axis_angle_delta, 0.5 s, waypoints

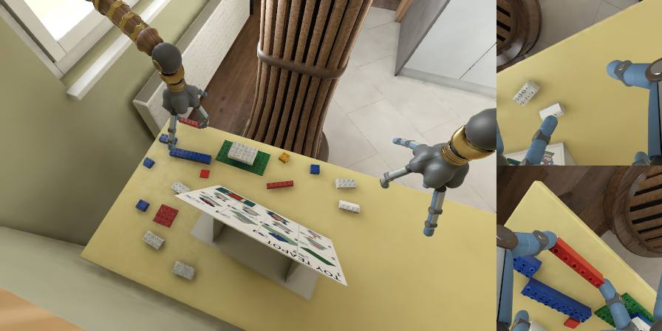R 327 -326 755, 0 0 -100, 2 100 0, 89, tips 0 -53 178, 136 0 165, 0 55 178, -137 0 165. L 358 449 828, 0 0 -100, -35 94 0, 106, tips 0 62 179, 146 0 158, 0 -63 179, -146 0 157. Base. Camera 785 94 1493, -43 -16 -89, -35 94 0

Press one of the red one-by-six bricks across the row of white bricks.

right position: 1.4 11.4 2.1; rotation: -0.33 0.74 0.59 0.1; gripper: 7.4; thumb: 0.0 3.2 -1.2; index: -1.5 0.0 1.0; middle: 0.0 -4.5 -1.9; ring: 1.6 0.0 1.0
left position: 0.0 0.0 0.0; rotation: -0.97 0.24 -0.03 0.1; gripper: 10.5; thumb: 0.0 0.0 0.0; index: 0.0 0.0 0.0; middle: 0.0 0.0 0.0; ring: 0.0 0.0 0.0
base: 0.0 0.0 0.0
